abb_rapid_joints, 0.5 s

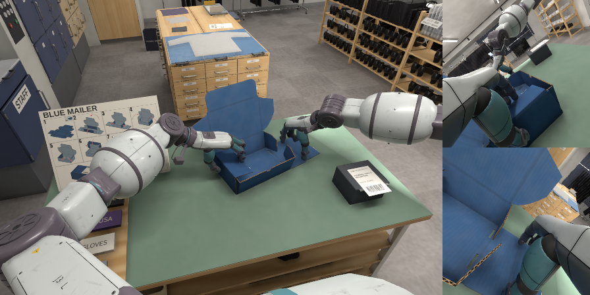R joints 91 43 -84 87 53 -47 36, 846 -178 842, 1 1 -100, 95 31 1, 68, tips 20 -2 153, 21 118 155, 9 54 93. L joints 85 43 -73 81 123 -53 -73, 767 100 893, 7 -33 -94, -4 94 -34, 68, tips 22 -14 153, 29 -103 155, 6 -102 154. Torso joints 482. Base. Camera 89 253 1535, 76 -14 -64, -21 -98 -3
T_ROB_R: MoveAbsJ [90.6,43.1,-84.3,86.6,53.1,-46.8,36.4], vmax, fine, tool0;
T_ROB_R: g_MoveTo 67.7;
T_ROB_R: Set_thumb [20.0,-2.4,152.8];
T_ROB_R: Set_index [21.3,117.6,154.7];
T_ROB_R: Set_middle [8.9,53.9,92.8];
T_ROB_L: MoveAbsJ [84.8,43.0,-73.2,80.7,122.9,-52.6,-73.4], vmax, fine, tool0;
T_ROB_L: g_MoveTo 68.2;
T_ROB_L: Set_thumb [21.7,-14.0,152.8];
T_ROB_L: Set_index [29.1,-102.9,154.5];
T_ROB_L: Set_middle [5.6,-102.2,154.2];
Set_torso [481.8];
Set_base [0.0,0.0,0.0];

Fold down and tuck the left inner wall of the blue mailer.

T_ROB_R: MoveAbsJ [87.5,46.7,-83.5,95.8,41.7,-53.1,53.0], vmax, fine, tool0;
T_ROB_R: g_MoveTo 67.2;
T_ROB_R: Set_thumb [22.7,-2.3,153.2];
T_ROB_R: Set_index [21.4,117.0,154.7];
T_ROB_R: Set_middle [8.9,54.3,92.1];
T_ROB_L: MoveAbsJ [84.3,43.4,-72.9,81.5,123.1,-53.1,-74.1], vmax, fine, tool0;
T_ROB_L: g_MoveTo 67.6;
T_ROB_L: Set_thumb [21.8,-13.9,152.9];
T_ROB_L: Set_index [30.1,-100.7,154.5];
Set_base [-0.1,0.0,0.0];
